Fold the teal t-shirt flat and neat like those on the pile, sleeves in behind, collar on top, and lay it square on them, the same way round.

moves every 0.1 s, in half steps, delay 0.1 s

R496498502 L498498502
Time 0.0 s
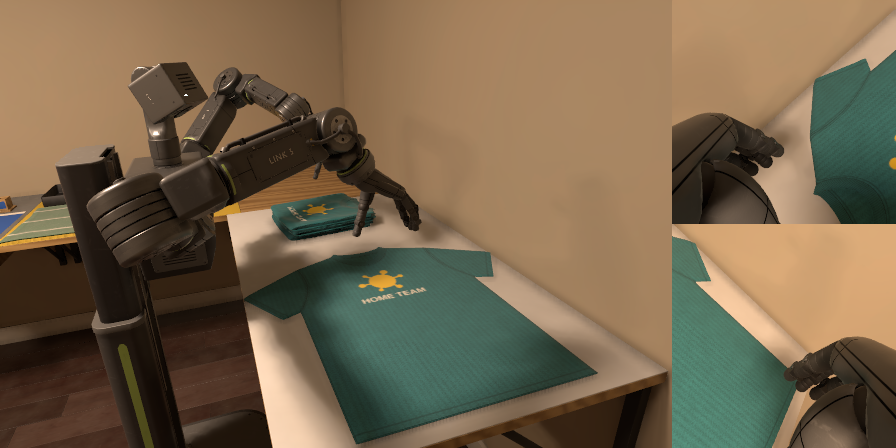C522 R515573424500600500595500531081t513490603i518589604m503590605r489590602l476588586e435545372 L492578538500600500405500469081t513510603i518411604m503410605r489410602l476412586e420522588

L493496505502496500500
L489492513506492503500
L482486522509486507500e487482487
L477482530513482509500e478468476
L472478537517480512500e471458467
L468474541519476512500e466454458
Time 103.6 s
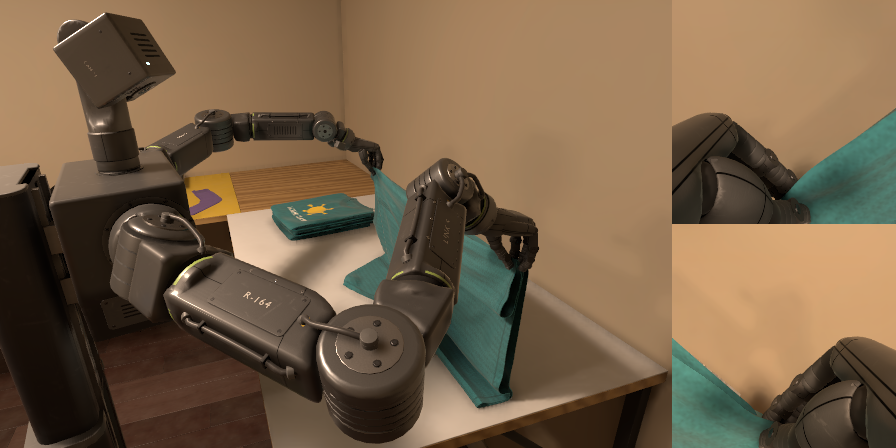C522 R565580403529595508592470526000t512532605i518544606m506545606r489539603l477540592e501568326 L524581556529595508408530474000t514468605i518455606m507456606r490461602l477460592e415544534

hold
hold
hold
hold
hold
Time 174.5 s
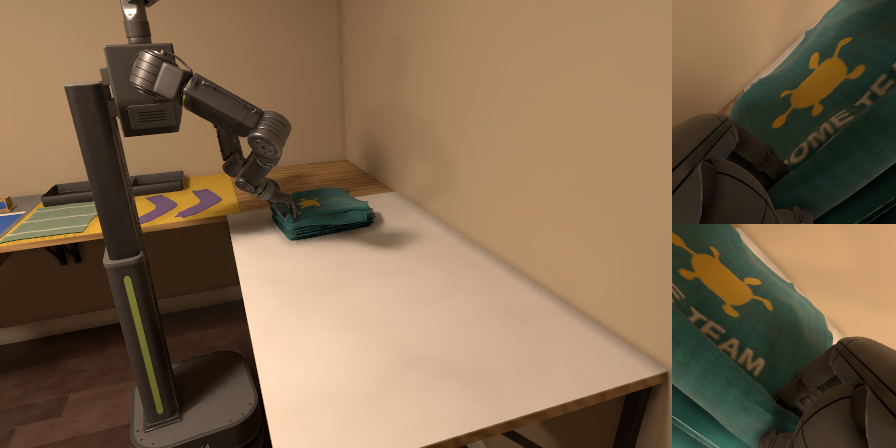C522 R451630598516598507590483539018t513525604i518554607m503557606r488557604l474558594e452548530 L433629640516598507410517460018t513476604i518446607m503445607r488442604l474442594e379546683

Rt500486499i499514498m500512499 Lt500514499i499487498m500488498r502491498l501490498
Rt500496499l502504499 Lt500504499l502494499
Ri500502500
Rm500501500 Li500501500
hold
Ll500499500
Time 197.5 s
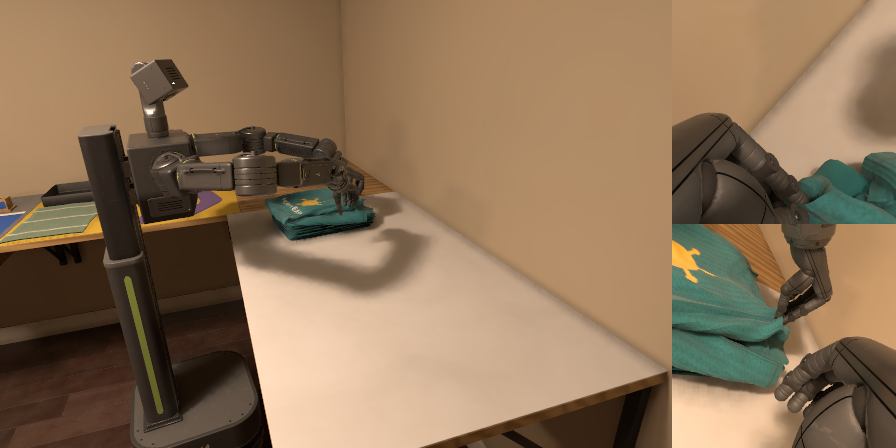C522 R499615574507598516536482592044t513511604i518568605m503567605r490568602l477570592e448562484 L513622625507600500401507489000t513470603i518461604m503463605r490462603l477460592e417573654

L496498502
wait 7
L494494503500502498500
L489490505500504496500
L485484508501506492500
L481482510501508490500
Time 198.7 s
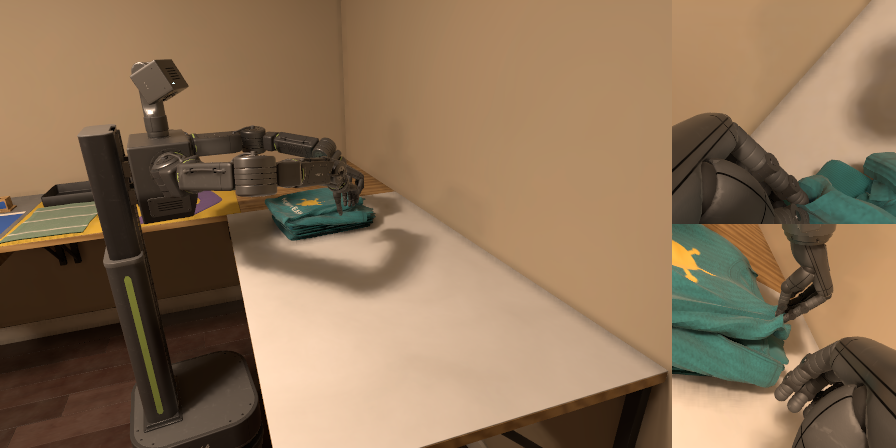C522 R499616574507598516536482592044t513511604i518568605m503567605r490568602l477570592e448562484 L512622625507600500401507490000t513470603i518461604m503463605r490462603l477460592e417573655

L478482514501510490500
L474482513501510490500
L474482515501510490500
L472482517501512488500e475492544
L470482519499512488500e469490547
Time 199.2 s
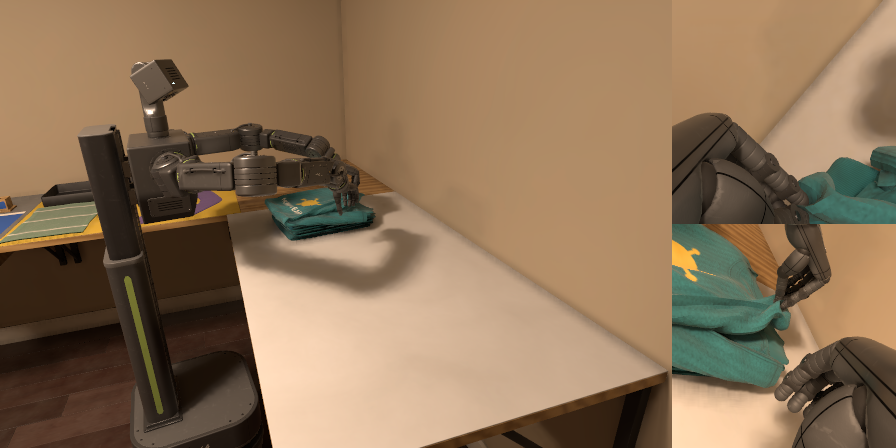C522 R499615574507598516536482592044t513511604i518568605m503567605r490568602l477570592e448562484 L509618627514599501401514496000t513470603i518461604m503463605r490462603l477460592e413571663

L468486521499514486500
L468488521499514488500
L467490523499514488500
L467492523499514490500
L467494523497514490500
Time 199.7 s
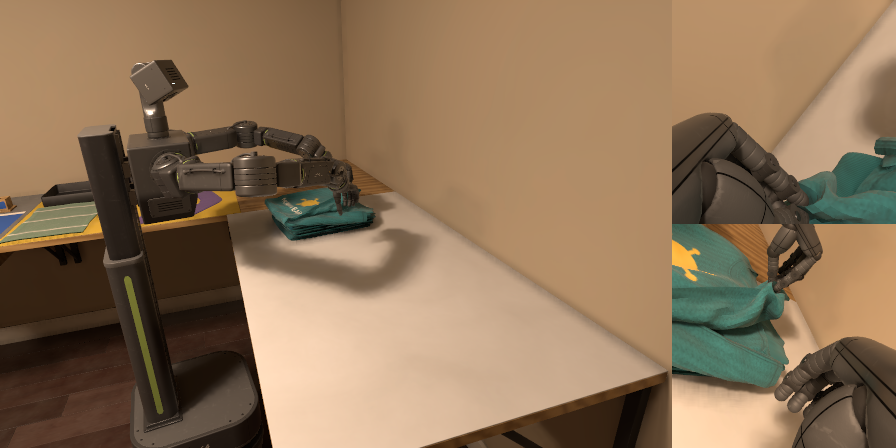C522 R499615574506598516536483592044t513511604i518568605m503567605r490568602l477570592e448563484 L503615631523597499403523505000t513470603i518461604m503463604r490462603l477460592e406570673

L469494523497514490500
L470496521499514490500
L472496519499512490500
L474496517499512492500
L478496518499510492500
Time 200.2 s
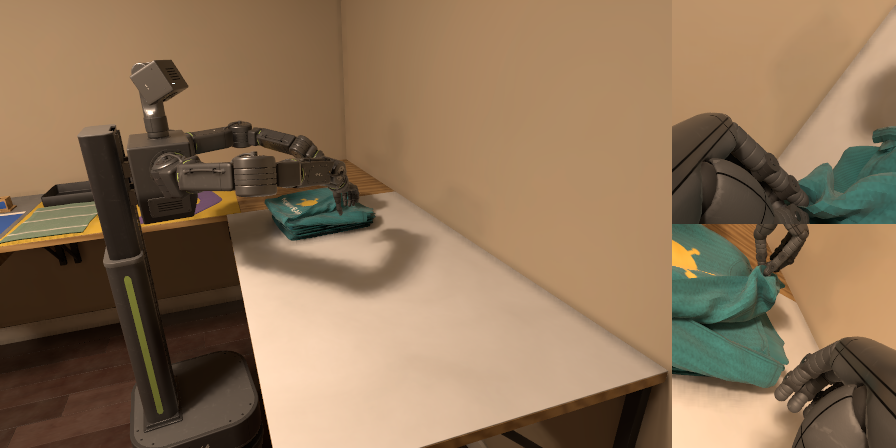C522 R499615574507598516536482592044t513511604i518568605m503567605r490568602l477570592e448563484 L498615635530595496406530514000t512470603i518461604m503463604r490462603l477460592e399571681

L480498516499508494500
L485500510
hold
hold
R498498500
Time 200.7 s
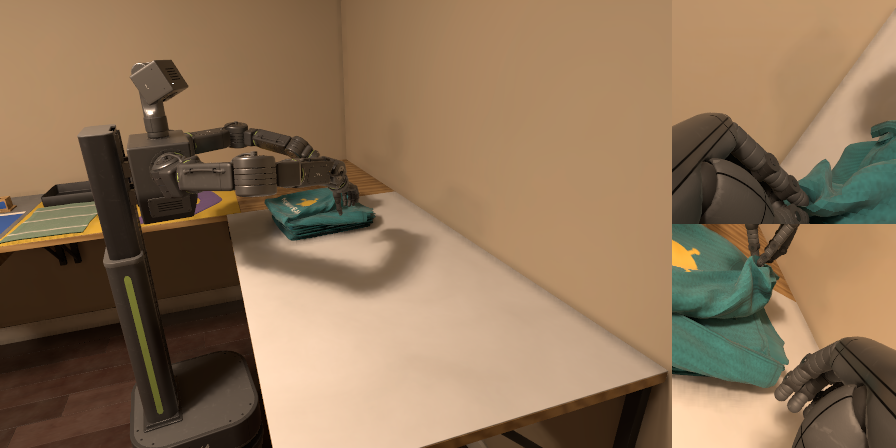C522 R499615574507598516536483592044t513511604i518568605m503567605r490568602l477570592e448563484 L495614638534594494408534519000t512470603i518461604m503463604r490462603l477460592e395572685

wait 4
R493498513498496500500t500495500i500505500m500506500r500506500l500505500
R489498527496492500500t500489500i500511500m500511500r500511500l500508499
R483500543494486501500t500484500i500516500m500516500r500513500l500511497
R481502550494484501500t500483499i500515499m500517500r500516500l500510496
R480504554492482501500i500510499
